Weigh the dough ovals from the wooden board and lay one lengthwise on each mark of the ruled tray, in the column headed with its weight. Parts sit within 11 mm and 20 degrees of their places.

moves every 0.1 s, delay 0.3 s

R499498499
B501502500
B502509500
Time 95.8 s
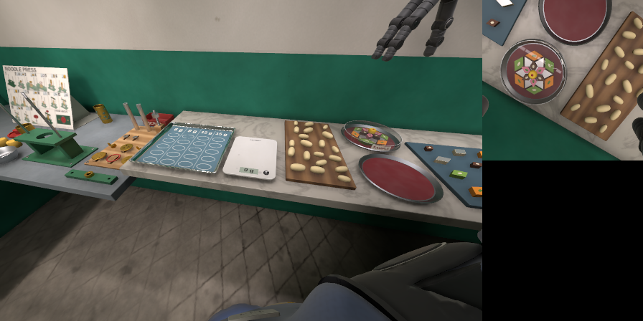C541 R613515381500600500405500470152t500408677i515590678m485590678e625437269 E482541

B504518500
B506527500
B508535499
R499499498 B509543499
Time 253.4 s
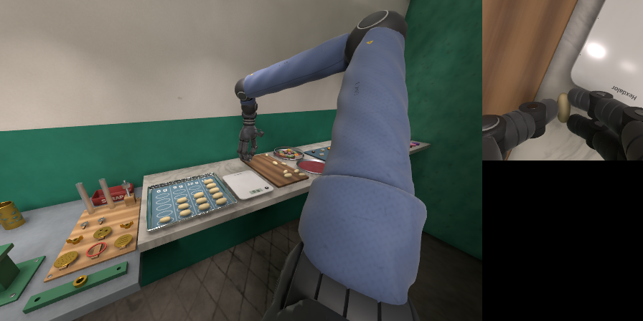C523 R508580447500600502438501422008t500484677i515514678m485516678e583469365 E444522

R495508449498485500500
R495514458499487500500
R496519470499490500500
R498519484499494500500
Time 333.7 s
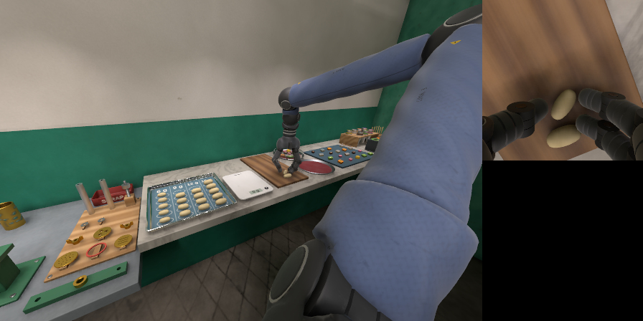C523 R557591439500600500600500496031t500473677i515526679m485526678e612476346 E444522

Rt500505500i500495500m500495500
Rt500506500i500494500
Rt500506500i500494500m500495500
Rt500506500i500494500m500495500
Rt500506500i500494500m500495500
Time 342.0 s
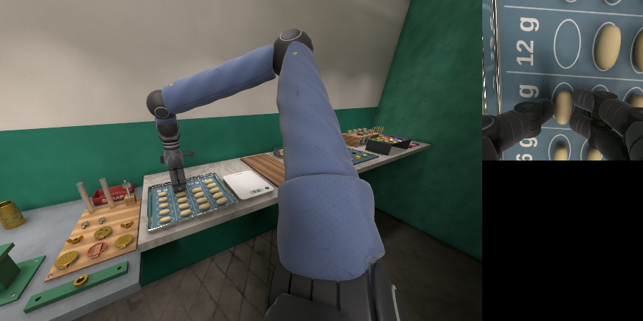C523 R431593402500600500545500411017t500479677i515519678m485519678e536472384 E444522

R548482509500501500500
R551487510
R551491510500501499500
R552493510e547516499
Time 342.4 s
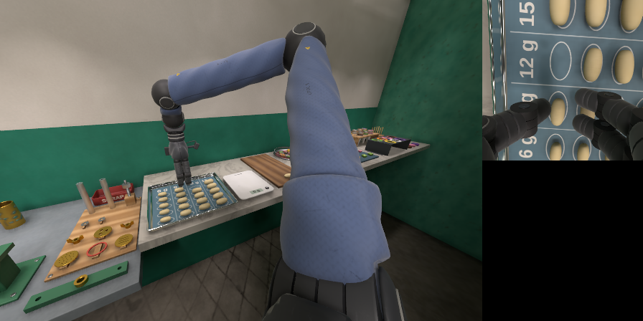C523 R441584404500600501545501411024t500476677i515522678m485522678e550471381 E444522

R553494510500501499500
R553495510
R552496510
R552497510500501498500
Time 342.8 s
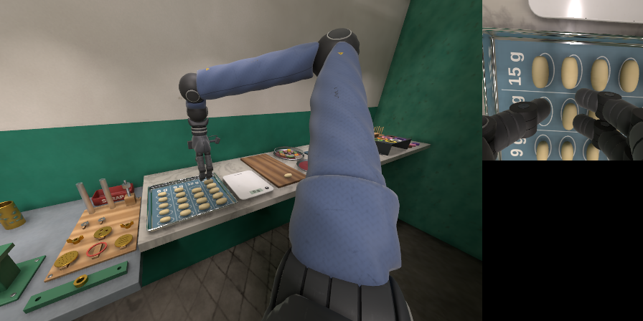C523 R463581409499600500544501410024t500476677i515522678m485522679e572478379 E444522

R551498510e536510486
R549498509e530491473
R550497509e523472460
R552497510501501499500e517461451
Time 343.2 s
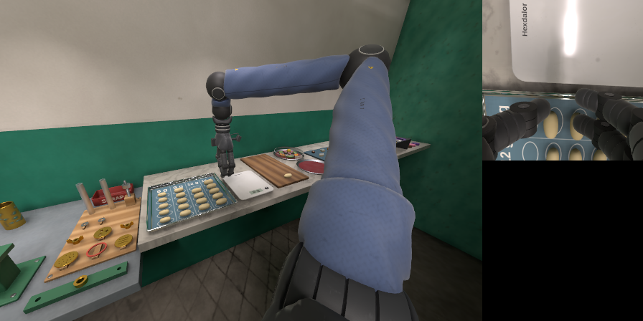C523 R485580414499600500543500410024t500476677i515522678m485522679e591486374 E444522

R553498510e514466454
R554499510501501499500e518484466
R553500511e523499476
R553501511500501500500e523504480
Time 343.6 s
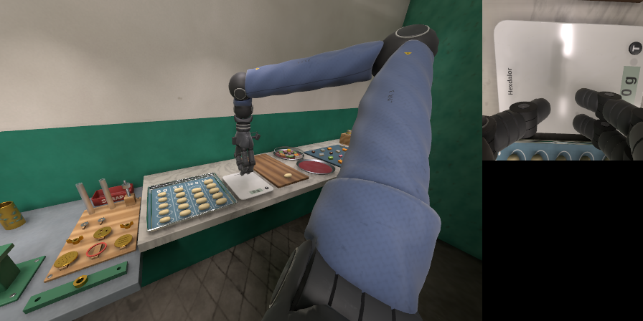C523 R507580418499600500542500409024t500476677i515522678m485522679e599472355 E444522

R552501510
R552501509501501499500
R551503509
R550505509500501499500
